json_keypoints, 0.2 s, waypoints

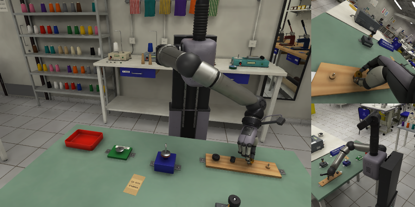R 478 150 38, 20 16 -97, 72 -70 3, 9, tips 13 24 105, 13 54 106, 5 37 58, -8 35 52. Base. Camera 1029 -161 501, -91 -5 -42, -5 100 0
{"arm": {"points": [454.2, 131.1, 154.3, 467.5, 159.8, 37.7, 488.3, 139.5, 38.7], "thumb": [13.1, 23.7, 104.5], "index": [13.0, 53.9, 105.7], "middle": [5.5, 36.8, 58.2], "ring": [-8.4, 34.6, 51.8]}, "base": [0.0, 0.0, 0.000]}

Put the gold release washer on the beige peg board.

{"arm": {"points": [454.9, 130.9, 146.7, 471.4, 156.6, 30.2, 485.7, 142.6, 30.9], "thumb": [12.6, 28.4, 103.7], "index": [13.5, 49.5, 104.8], "middle": [5.4, 36.7, 58.9], "ring": [-8.3, 34.6, 51.7]}, "base": [0.0, -0.1, 0.000]}
